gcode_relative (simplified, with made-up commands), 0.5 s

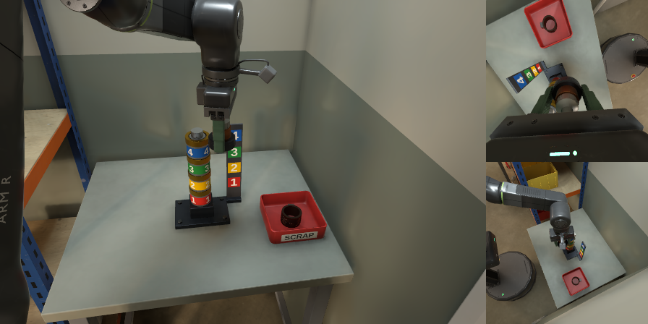R 600 -243 268, 0 0 -100, -98 21 0, 56. Base. Camera 18 -216 605, 82 -10 -56, -11 -99 3

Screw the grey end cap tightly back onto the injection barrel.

G91 G1 X46.6 Y37.5 Z30.2 A0.0 B0.0 C56.1 S45.6
